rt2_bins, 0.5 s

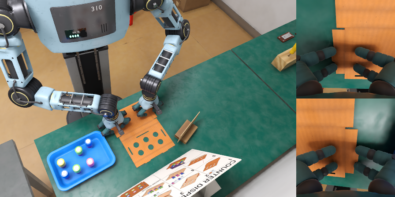R 301 25 -5, -2 11 -99, 18 -98 -11, 32, tips 19 -24 109, 19 24 108, -19 24 108, -19 -24 109. L 271 192 -4, 1 2 -100, 18 -98 -2, 31, tips 19 23 109, 19 -24 109, -19 -24 109, -19 23 108. Base. Camera 749 -89 974, -47 27 -84, 37 92 9

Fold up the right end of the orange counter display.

0 127 131 128 128 128 128 182 128 128 128 128 128 128 128 129 129 128 128 128 128 128 128 128 128 128 170 128 129 128 128 128 128 128 128 128 128 130 129 128 128 128
